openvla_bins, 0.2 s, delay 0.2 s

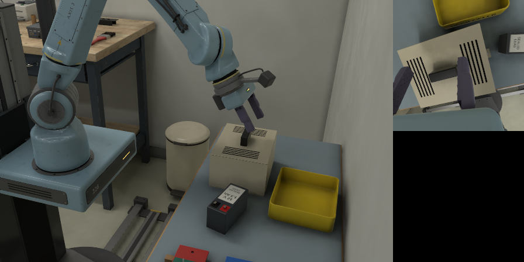R 117 -13 870, 47 86 21, -40 41 -82, 66. Camera 544, 1 -88 -47

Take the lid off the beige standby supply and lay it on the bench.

127 139 136 129 124 128 205
